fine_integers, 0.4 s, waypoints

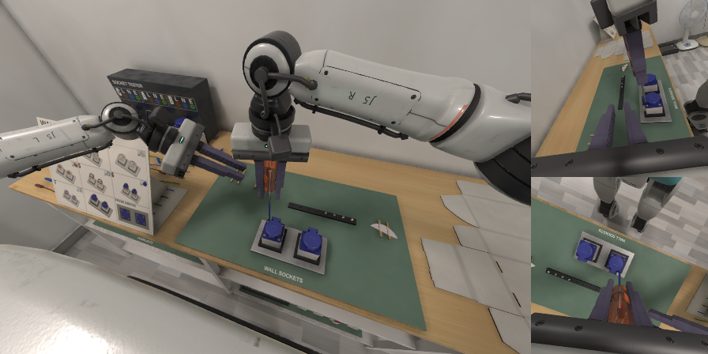R 388 93 218, 0 0 -100, -25 97 0, 25. L 431 187 215, 26 -79 -55, -96 -19 -19, 20. Base. Camera 145 25 544, 64 21 -74, 31 -95 0
38764,9321,21804,3892,-31150,6,2475,43087,18744,21534,17847,-16323,11335,1987,0,0,0

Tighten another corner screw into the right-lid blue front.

38738,9411,21296,13230,-28461,-8,0,43079,18682,21545,17846,-16323,11336,1987,0,1,-4
